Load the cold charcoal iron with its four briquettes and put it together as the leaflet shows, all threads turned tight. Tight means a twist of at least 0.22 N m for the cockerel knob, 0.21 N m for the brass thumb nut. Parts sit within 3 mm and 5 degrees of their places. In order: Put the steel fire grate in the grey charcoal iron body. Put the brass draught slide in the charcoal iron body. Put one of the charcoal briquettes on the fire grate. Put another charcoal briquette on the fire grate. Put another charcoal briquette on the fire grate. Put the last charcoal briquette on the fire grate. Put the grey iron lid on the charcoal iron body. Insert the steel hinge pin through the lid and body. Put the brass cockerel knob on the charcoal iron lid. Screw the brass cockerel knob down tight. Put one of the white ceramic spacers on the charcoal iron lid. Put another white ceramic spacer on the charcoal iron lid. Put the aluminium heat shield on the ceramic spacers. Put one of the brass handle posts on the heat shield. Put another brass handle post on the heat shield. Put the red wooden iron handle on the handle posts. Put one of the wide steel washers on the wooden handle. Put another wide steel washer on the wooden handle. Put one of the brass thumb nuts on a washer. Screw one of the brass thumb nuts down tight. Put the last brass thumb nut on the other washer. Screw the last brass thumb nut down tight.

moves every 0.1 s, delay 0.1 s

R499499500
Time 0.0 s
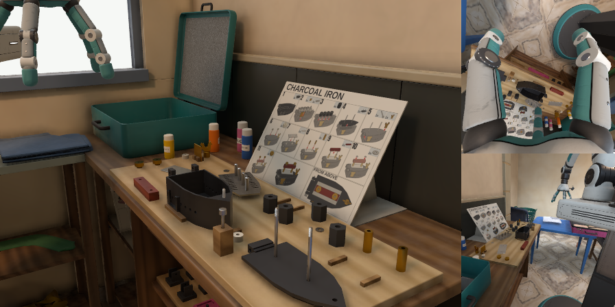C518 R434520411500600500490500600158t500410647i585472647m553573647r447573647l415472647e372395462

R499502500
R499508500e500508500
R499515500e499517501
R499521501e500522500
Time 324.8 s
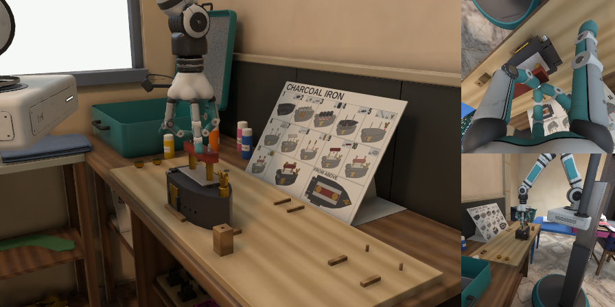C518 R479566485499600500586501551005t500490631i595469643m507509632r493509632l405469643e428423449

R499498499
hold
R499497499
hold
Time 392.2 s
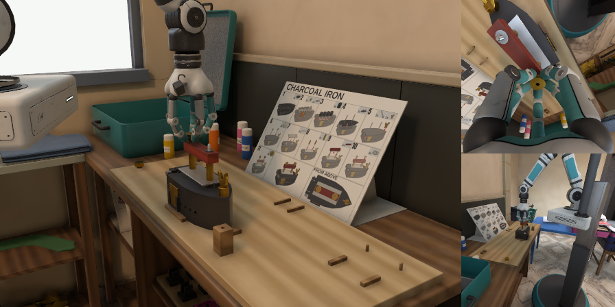C518 R478564485501600500469501595021t500481647i518495647m511515647r489515647l481495646e426422448

R499499498500551500500
R499499498500552500500
R499499498501552499500
R499499498501551499500
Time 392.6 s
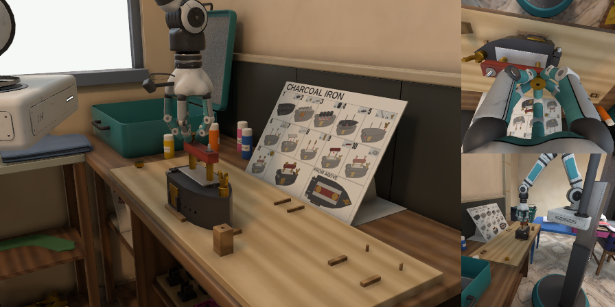C518 R478564485501600499546500589021t500481647i518495647m511515647r489515647l481495646e426422448

R499499498500551500500
R499499498500551500500
R499499498500551499500
R498499498500551499500
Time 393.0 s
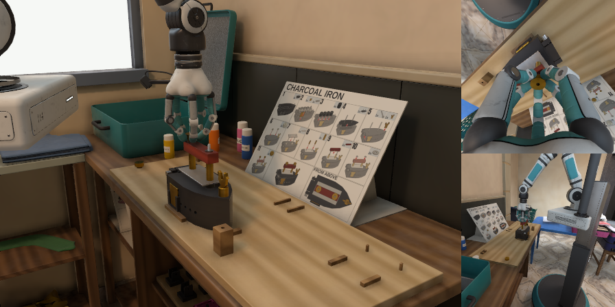C518 R478564485501600499595499531021t500481647i518495647m511515647r489515647l482495646e426422448

R498499498501551500500
R498499498501552500500i487502494m490491493r508489493l513500494
R498499498500552500500
R498499498500551499500
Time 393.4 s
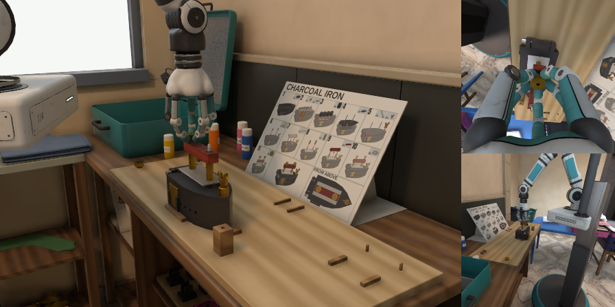C518 R478564485500600500589499454021t500481647i518495647m511515647r489515647l482495646e426422448

R498499498500551499500
R498499498500551500500
R498499498500551500500
R498499499500551500500
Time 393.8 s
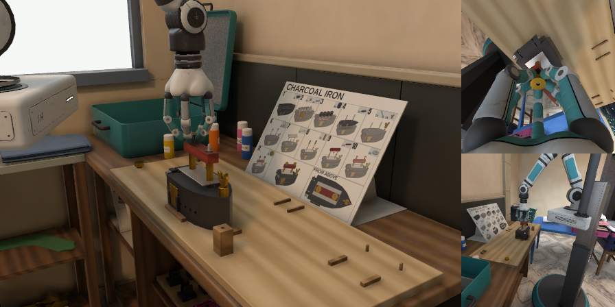C518 R478564485501600499531499405021t500481647i518495647m511515647r489515647l482495646e426422448

R498499499500551500500
R498499499500552499500
R498499499500548499500
R498499499501543500500
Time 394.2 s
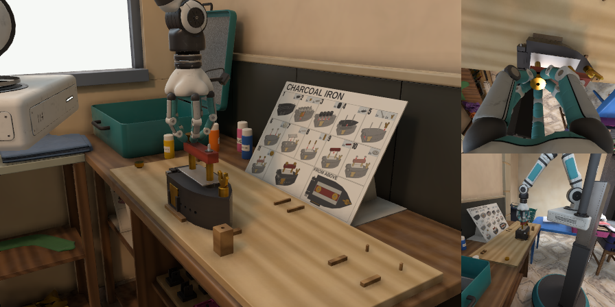C518 R478564485501600499456500410021t500481647i518495647m511515647r489515647l482495646e426422448

R499499499501530500500
R499499499500513500500
hold
hold
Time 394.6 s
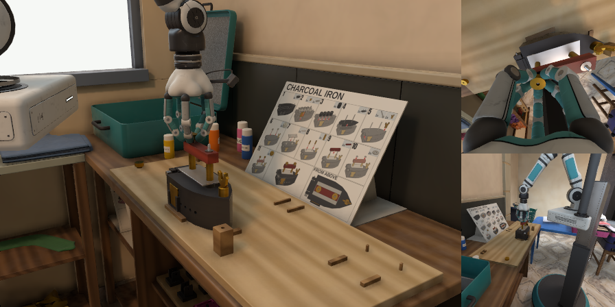C518 R478564485501600499433500425021t500481647i518495647m511515647r489515647l482495646e426422448

R498499499500499500500t500506497i490501496m493494496r506493496l510500496
R498499499500498500500t500502499i497500499m498498499r502498499l503500499
R499499499500497500500t500499500i501500500m500501500r500501500l499500500
R499499499500494500500r500501500
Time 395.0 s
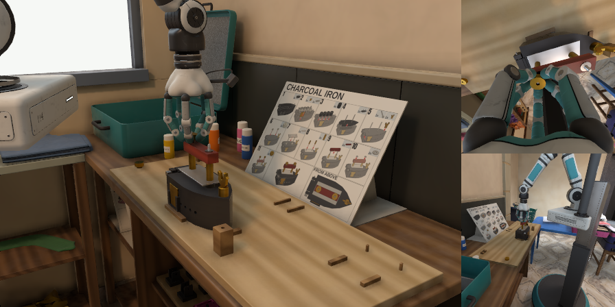C518 R478564485501600499435500424023t500480647i520494648m511515647r488516647l481494647e426422448

R499500499500481500500m500501500r500501500
R499500499500467500500t500499500i500499500m501501500r500501500l499500500
R499499499500457501500t500497499i502498499m502502499r498503499l497499499
R499499499500451501500t500494499i505498499m504505499r496505499l494498500
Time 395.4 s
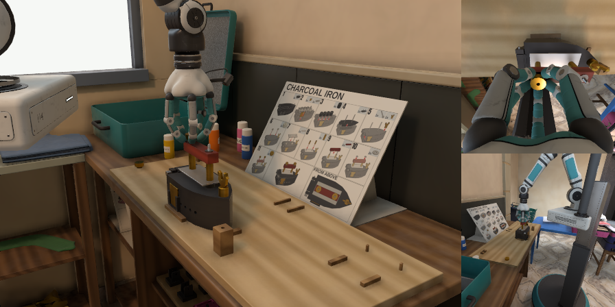C518 R478564485500600499475499403027t500478647i521494647m512518647r488517647l480494646e426422448

R499499499500449500500m505505499r497504499l496498500
R499499499500448500500t500498500i503499500m503503500r498502500
R499499498500448500500m501501500
R500499498500449500500
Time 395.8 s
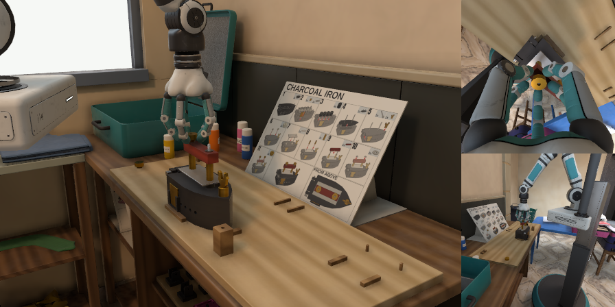C518 R478564485501600499552499414037t500474646i525492647m516522646r485521646l476492646e426422448

R500499499500449500500
R499499499499449500500
R499499499499449500500
R499499499500448501500
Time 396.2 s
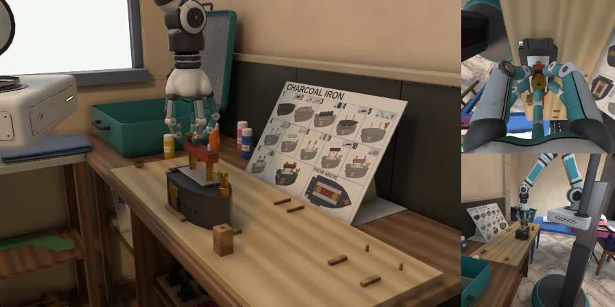C518 R478564485501600499597499476037t500474646i525492647m516522646r484521646l476492646e426422448

R500499499500448501500
R500499499500449500500
R499499499500449500500
R499499499499449500500
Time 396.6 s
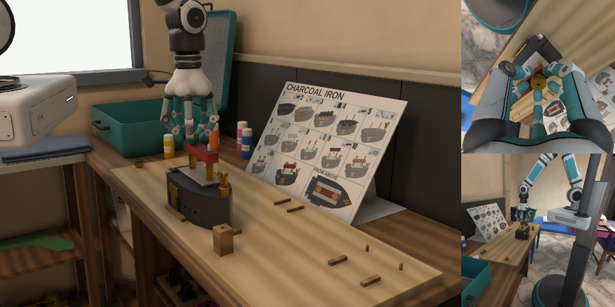C518 R478564485501600500585500552037t500474646i525492647m516522646r484521646l476492646e426422448

R499499499499449500500
R499499499500448501500
R499499499500448501500
R500499499500449500500
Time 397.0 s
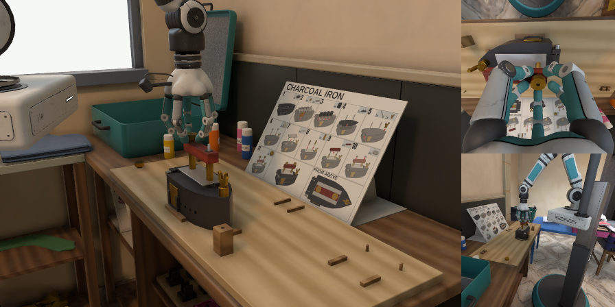C518 R478564485500600499523501597037t500474646i525492647m516522646r484521646l476492646e426422448

R499499499500449500500
R499499499500449500500
R499499499500449500500
R499500499499448500500
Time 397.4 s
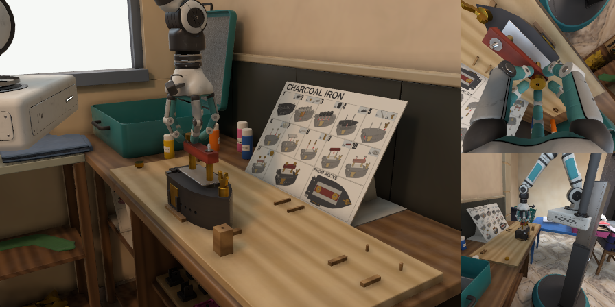C518 R478564485500600500448501585037t500474646i525492647m516522646r484521646l476492646e426422448

R499500499499448500500
R499499499500449500500
R500498499500449500500
R499499499500449500500
